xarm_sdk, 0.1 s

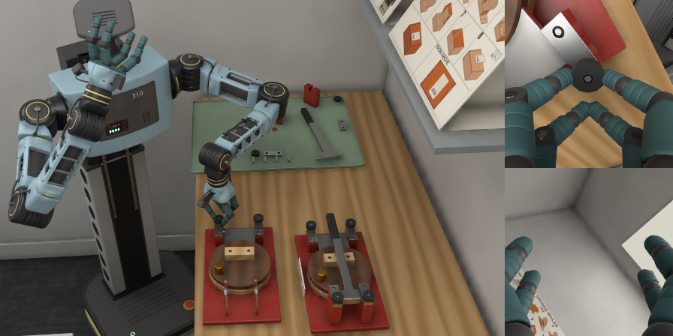R 350 -68 679, -25 60 75, 29 -70 66, 99, tips 19 -58 131, 19 58 131, -19 58 131, -19 -58 131. L 421 126 80, -3 8 -100, -93 -37 0, 21, tips 18 18 130, 19 -20 131, -19 -4 131, -19 6 131. Base. Camera 1540 -517 1282, -65 43 -63, 56 83 0
right.set_servo_cartesian([350.1, -67.7, 679.4, 41.0, 0.3, -157.4])
right.set_gripper_position(757)
right.move_thumb(18.6, -57.8, 130.9)
right.move_index(18.6, 57.9, 131.3)
right.move_middle(-18.6, 57.9, 131.0)
right.move_ring(-18.6, -58.0, 131.1)
left.set_servo_cartesian([421.3, 126.4, 79.8, 179.9, 4.9, -68.1])
left.set_gripper_position(161)
left.move_thumb(18.1, 17.6, 130.0)
left.move_index(18.6, -19.8, 130.8)
left.move_middle(-18.6, -3.9, 131.0)
left.move_ring(-18.6, 5.6, 130.9)
base.move(0.0, 0.0, 0.0)

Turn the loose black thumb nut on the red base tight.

right.set_servo_cartesian([350.1, -67.9, 679.4, 41.0, 0.3, -157.4])
right.move_thumb(18.6, -58.2, 130.9)
right.move_middle(-18.6, 57.3, 131.2)
left.set_servo_cartesian([422.1, 126.7, 81.2, 179.9, 4.9, -72.4])
left.set_gripper_position(51)
left.move_thumb(18.1, -4.3, 120.2)
left.move_index(18.6, 13.3, 112.8)
left.move_middle(-18.6, 28.9, 107.1)
left.move_ring(-18.6, -27.3, 107.9)
